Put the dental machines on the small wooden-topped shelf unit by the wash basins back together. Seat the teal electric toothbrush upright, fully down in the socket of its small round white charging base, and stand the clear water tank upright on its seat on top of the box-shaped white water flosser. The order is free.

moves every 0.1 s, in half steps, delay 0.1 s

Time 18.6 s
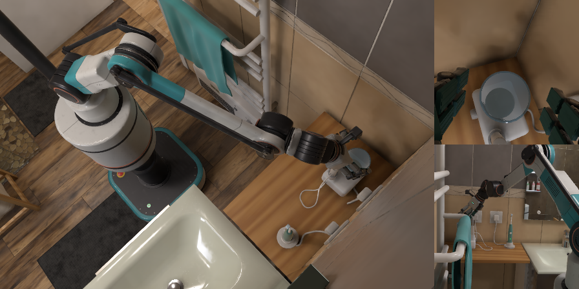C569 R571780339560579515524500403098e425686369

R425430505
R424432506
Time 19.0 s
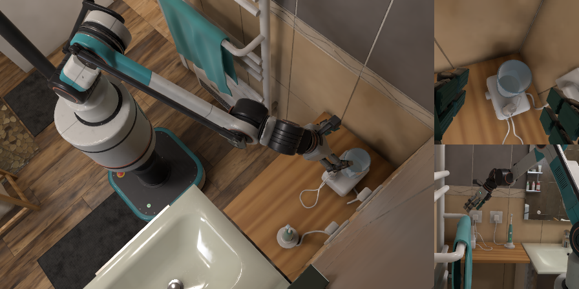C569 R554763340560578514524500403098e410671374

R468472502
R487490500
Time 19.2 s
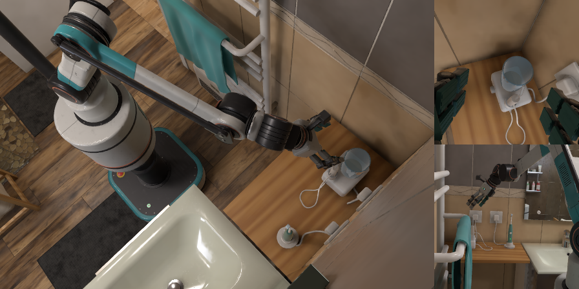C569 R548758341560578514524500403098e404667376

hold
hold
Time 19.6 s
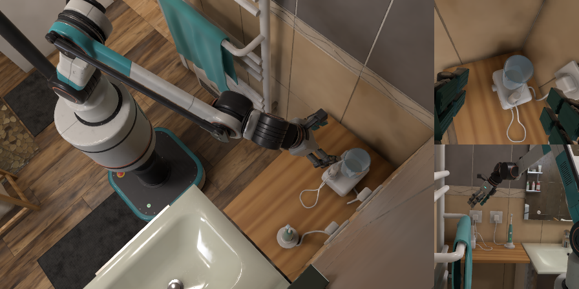C569 R547757341560579515524500403098e403666376

hold
R494500501
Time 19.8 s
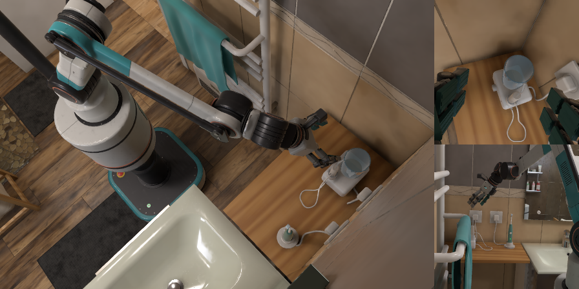C569 R547756341560578515524500403098e403666376

hold
hold
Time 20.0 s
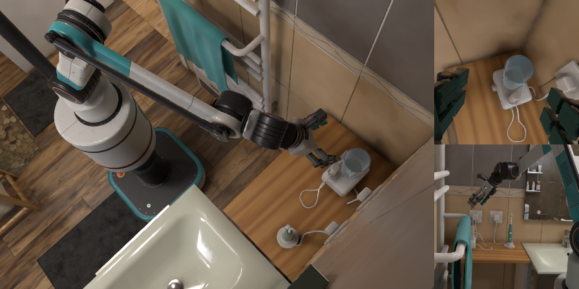C569 R547756341560579515524500403098e403666376

hold
hold
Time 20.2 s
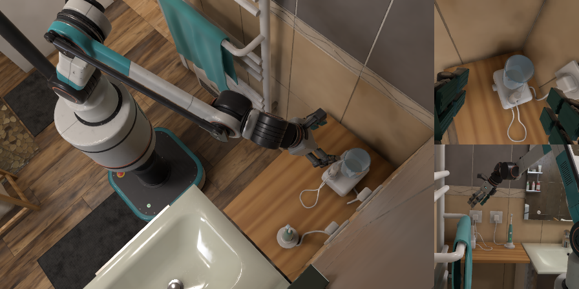C569 R547756341560578515524500403098e402665376

hold
hold
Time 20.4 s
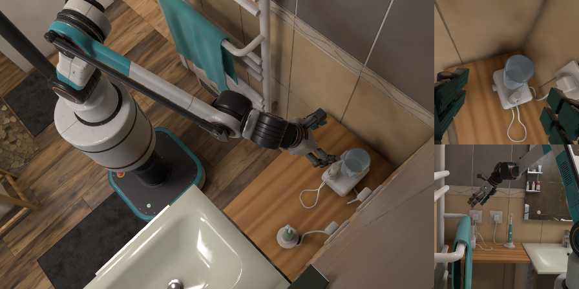C569 R547756341560579515524500403098e402665376

hold
hold
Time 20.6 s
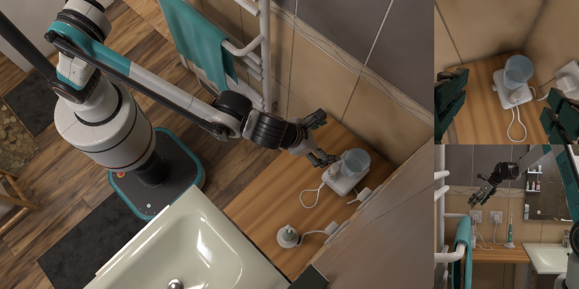C569 R547756341560579515524500403098e402665376

hold
hold
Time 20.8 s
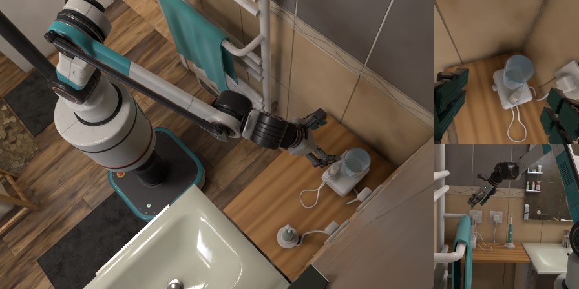C569 R547756341560579515524500403098e402665376

hold
hold
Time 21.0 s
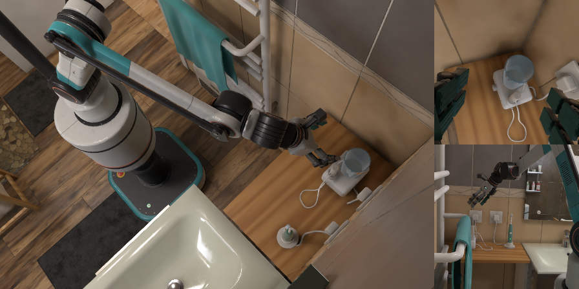C569 R547756341560579515524500403098e402665376

hold
hold
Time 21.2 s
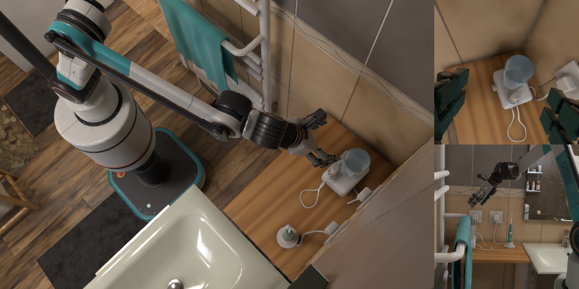C569 R547756341560579515524500403098e402665376

hold
hold
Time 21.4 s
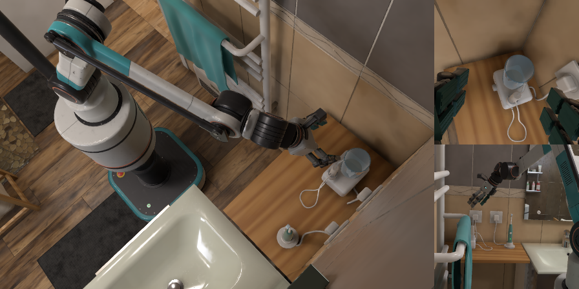C569 R547756341560579515524500403098e402665376

done
